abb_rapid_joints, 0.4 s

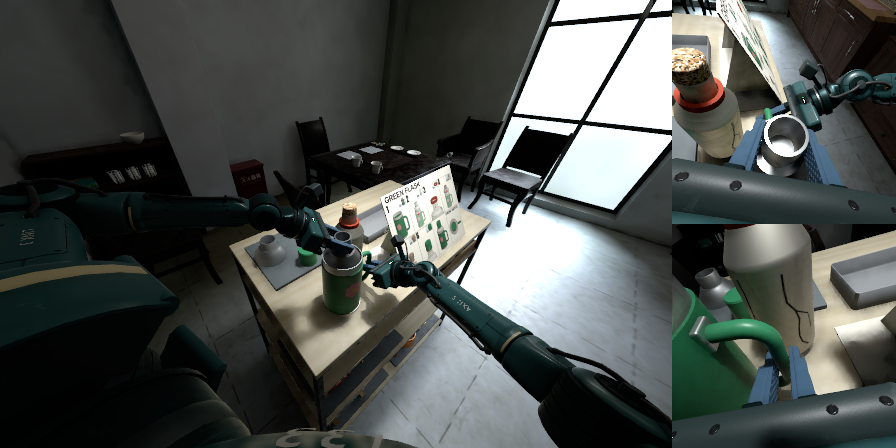R joints 62 -11 -85 38 -65 24 -58, 564 236 947, 26 83 -49, 95 -30 -1, 13. L joints 92 85 -106 121 88 -23 -6, 474 265 1090, 63 -52 -57, -64 -77 -1, 44. Torso joints 501. Base. Head 33 35. Camera 103 48 1446, 69 45 -58, 55 -84 0
T_ROB_R: MoveAbsJ [61.8,-11.1,-84.8,37.9,-65.3,24.5,-58.3], vmax, fine, tool0;
T_ROB_R: g_MoveTo 13.5;
T_ROB_L: MoveAbsJ [91.9,84.9,-105.5,121.5,87.9,-23.2,-6.5], vmax, fine, tool0;
T_ROB_L: g_MoveTo 43.6;
Set_torso [501.1];
Set_base [0.0,0.0,0.0];
Set_head [33.1,35.1];

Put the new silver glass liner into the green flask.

T_ROB_R: MoveAbsJ [61.8,-11.2,-84.6,37.7,-65.2,24.7,-58.5], vmax, fine, tool0;
T_ROB_R: g_MoveTo 0.3;
T_ROB_L: MoveAbsJ [90.9,84.5,-105.9,121.1,86.6,-22.1,-6.2], vmax, fine, tool0;
T_ROB_L: g_MoveTo 33.7;
Set_base [-0.1,0.2,0.0];
